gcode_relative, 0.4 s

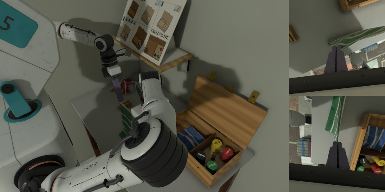R 411 -152 223, -1 0 -100, 100 0 -1, 2. L 417 98 245, 0 -24 -97, -16 -96 24, 1. Base. Camera 143 -538 818, 41 65 -64, 82 -58 -5

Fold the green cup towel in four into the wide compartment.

T1 G91 G1 X24.7 Y-0.6 Z-24.0 A0.0 B0.0 C0.0 S0.0
T2 G91 G1 X24.4 Y-0.1 Z-23.9 A0.0 B0.0 C0.0 S0.0
